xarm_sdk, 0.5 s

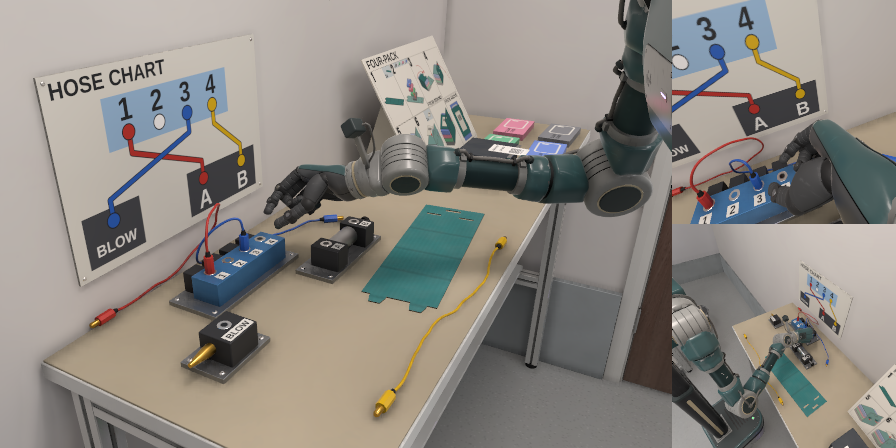R 574 -191 96, 63 50 -60, 69 -72 12, 15, tips 15 25 124, 15 68 125, 7 43 74, -10 40 66, -21 39 59. Base. Camera 231 612 488, 26 -87 -43, -96 -29 0
arm.set_servo_cartesian([574.1, -190.9, 95.8, 168.6, -52.2, 52.8])
arm.set_gripper_position(135)
arm.move_thumb(14.7, 25.3, 124.3)
arm.move_index(15.4, 68.1, 125.2)
arm.move_middle(6.6, 43.1, 74.0)
arm.move_ring(-9.9, 40.3, 66.0)
arm.move_little(-21.5, 38.8, 59.4)
base.move(0.0, 0.0, 0.0)

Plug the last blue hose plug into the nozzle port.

arm.set_servo_cartesian([572.3, -195.4, 101.3, 171.2, -50.1, 50.3])
arm.move_thumb(14.9, 25.0, 124.3)
arm.move_index(15.3, 68.4, 125.2)
arm.move_middle(6.6, 43.8, 73.6)
arm.move_ring(-9.9, 40.6, 65.8)
arm.move_little(-20.8, 38.8, 59.5)
base.move(0.0, -0.1, 0.0)
